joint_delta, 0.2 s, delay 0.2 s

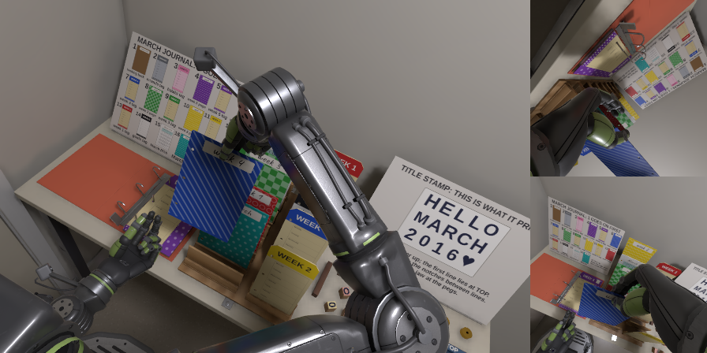R joints 97 49 -69 113 88 -88 72, 445 -134 364, -20 31 -93, 98 -1 -21, 0, tips 15 42 123, 25 51 125, 7 53 125, -10 42 57, -22 41 52. L joints -7 9 -65 111 93 60 78, 353 -20 161, 80 -8 60, -60 5 80, 32, tips 15 -23 125, 24 -70 126, 7 -71 125, -10 -40 66, -21 -39 60. Torso joints 462. Base. Camera 62 -296 824, 62 13 -77, 42 -89 19

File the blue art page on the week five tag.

R526328503305573463519500t505533481i494483492m498483489r500500500l500500499 L570512467431358528572501t500500500m500499499r500500499l499500499 T499 B500500500
